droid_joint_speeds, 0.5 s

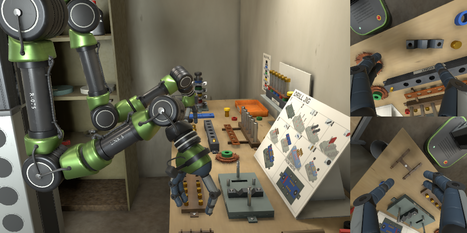R joints 7 -10 130 -21 -86 -152, 424 -299 101, 0 0 -100, -77 64 0, 62, tips 0 -40 146, 12 39 147, -12 39 147. L joints 15 0 117 -27 -88 -139, 463 373 82, 1 -2 -100, 46 89 -1, 114, tips 0 66 146, 12 -65 147, -12 -65 147. Torso joints 666. Base. Camera 372 -987 531, 2 96 -29, 100 -3 -4

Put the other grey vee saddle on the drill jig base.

[0.00, 0.00, 0.00, 0.00, 0.00, 0.00, 0.51, 0.000, 0.000, 0.000, 0.000, 0.000, 0.000, 0.000, 0.000, 0.000, 0.14, 0.01, -0.12, 0.00, 0.11, 0.06, 0.10, 0.000, 0.000, 0.000, 0.000, 0.000, 0.000, 0.000, 0.000, 0.000, 0.000, 0.000, 0.000, 0.000]
